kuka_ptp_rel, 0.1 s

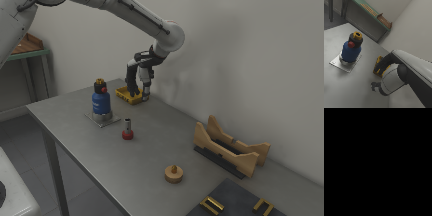R joints -1 37 81 21 75 -126, 677 150 79, 1 0 -100, 8 100 0, 40, tips 21 36 177, 33 97 179, 8 97 178, -14 57 91, -30 54 82. Torso joints 516. Base. Camera 103 -529 525, 63 60 -50, 71 -70 5

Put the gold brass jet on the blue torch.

PTP_REL {A1 2.30, A2 -1.76, A3 2.77, A4 -0.12, A5 0.44, A6 -2.30}
GRIP(40.6)
SET_little({little_x -0.2, little_y 0.9, little_z 1.5})
